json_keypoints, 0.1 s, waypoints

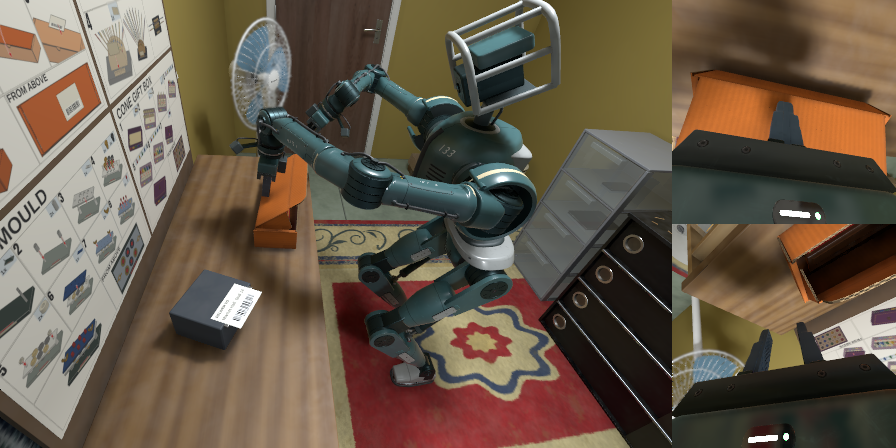R 492 -202 149, 66 -1 -75, 21 96 17, 36. L 575 21 93, 11 -1 -99, -2 -100 1, 0. Base. Camera 485 792 634, -12 -76 -64, -99 6 11
{"right": {"points": [413.4, -200.8, 239.6, 486.4, -228.9, 144.4, 498.3, -175.5, 154.1]}, "left": {"points": [561.6, 22.3, 211.8, 574.5, 11.4, 92.6, 574.9, 31.4, 92.5]}, "base": [0.0, 0.0, 0.000]}

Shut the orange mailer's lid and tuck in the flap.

{"right": {"points": [432.2, -212.2, 280.7, 489.0, -243.0, 173.1, 519.6, -180.3, 196.5]}, "left": {"points": [559.8, 22.3, 197.9, 571.8, 11.9, 78.5, 572.1, 31.9, 78.5]}, "base": [0.1, 0.0, 0.000]}
